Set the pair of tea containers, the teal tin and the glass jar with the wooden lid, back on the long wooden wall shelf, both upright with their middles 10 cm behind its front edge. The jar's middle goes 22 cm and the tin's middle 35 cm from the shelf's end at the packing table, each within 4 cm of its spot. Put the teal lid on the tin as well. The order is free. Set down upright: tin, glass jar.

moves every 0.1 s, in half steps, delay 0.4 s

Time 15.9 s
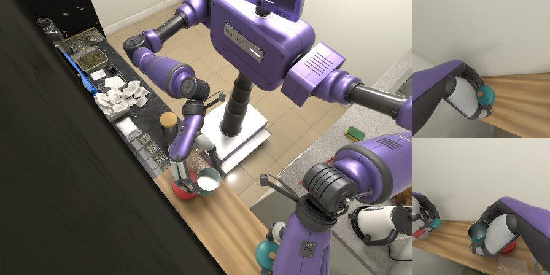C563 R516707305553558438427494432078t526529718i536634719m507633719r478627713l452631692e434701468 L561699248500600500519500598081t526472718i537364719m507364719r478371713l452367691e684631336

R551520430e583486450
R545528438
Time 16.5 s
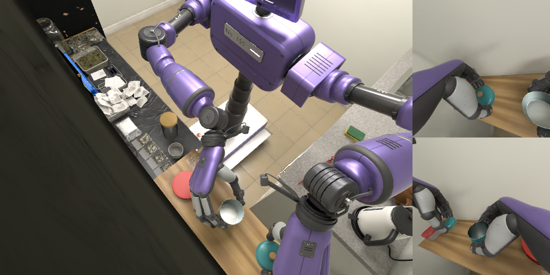C563 R534711280555559440429494429078t526529718i536634719m507633719r478627713l452631692e455679455 L562699248500600500519500598081t526472718i537364719m507364719r478371713l452367691e684631336

R501516498
hold
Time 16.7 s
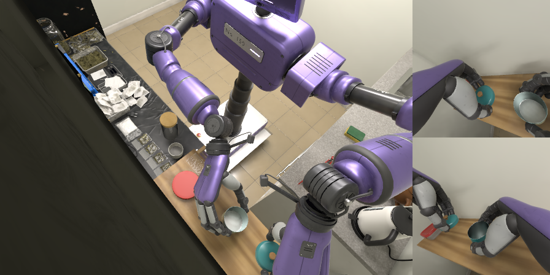C563 R538717275554559440429493430078t526529718i536634719m507633719r478627713l452631692e463683450 L562699248500600500519500598081t526472718i537364719m507364719r478371713l452367691e684631336

hold
hold
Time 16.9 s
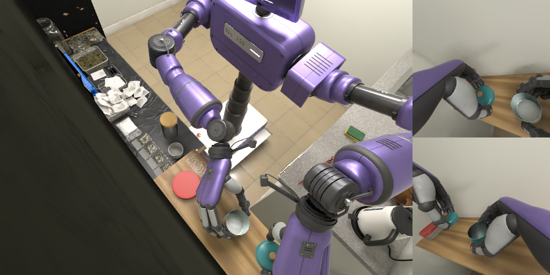C563 R539720274553558438428493431078t526529718i536634719m507633719r478627713l452631692e465685449 L562699248500600500519500598081t526472718i537364719m507364719r478371713l452367691e684631336

Rt501516498i500491499m500495499
R501500503t500501500i500499500m500499500
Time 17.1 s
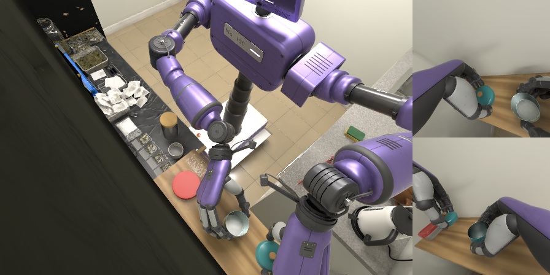C563 R539720274553557438428493431078t526529718i536634719m507633719r478627713l452631692e465686449 L561699248500600500519500598081t526472718i537364719m507364719r478371713l452367691e684631336

Rt500499500i500501500m500501500r500502500l500502500
R501498503t500498500i500502500m500503500r500503500l500503500
